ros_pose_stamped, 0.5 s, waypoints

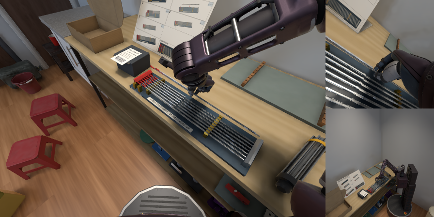R 462 -93 812, 6 5 -100, 70 -71 1, 1, tips 13 31 104, 20 44 105, 6 46 105, -8 34 53, -18 33 48. Base. Head 2 52. Camera 126 2 1146, 62 2 -79, 4 -100 0
pose: {position: {x: 0.4620, y: -0.0935, z: 0.8117}, orientation: {x: -0.924, y: -0.380, z: -0.036, w: 0.010}}
gripper: {position: 0.0014}
thumb: {thumb_x: 0.0128, thumb_y: 0.0309, thumb_z: 0.1040}
index: {index_x: 0.0200, index_y: 0.0444, index_z: 0.1055}
middle: {middle_x: 0.0057, middle_y: 0.0455, middle_z: 0.1052}
ring: {ring_x: -0.0079, ring_y: 0.0340, ring_z: 0.0525}
little: {little_x: -0.0178, little_y: 0.0328, little_z: 0.0475}
base: {forward: 0.0000, left: 0.0000, turn_left: 0.000}
head: {pan: 0.035, tilt: 0.907}

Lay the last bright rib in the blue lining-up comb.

pose: {position: {x: 0.4602, y: -0.0914, z: 0.8061}, orientation: {x: -0.924, y: -0.381, z: -0.036, w: 0.011}}
gripper: {position: 0.0000}
thumb: {thumb_x: 0.0127, thumb_y: 0.0332, thumb_z: 0.1032}
index: {index_x: 0.0200, index_y: 0.0426, index_z: 0.1052}
middle: {middle_x: 0.0055, middle_y: 0.0443, middle_z: 0.1045}
ring: {ring_x: -0.0080, ring_y: 0.0341, ring_z: 0.0524}
little: {little_x: -0.0176, little_y: 0.0328, little_z: 0.0480}
base: {forward: 0.0001, left: 0.0002, turn_left: 0.000}
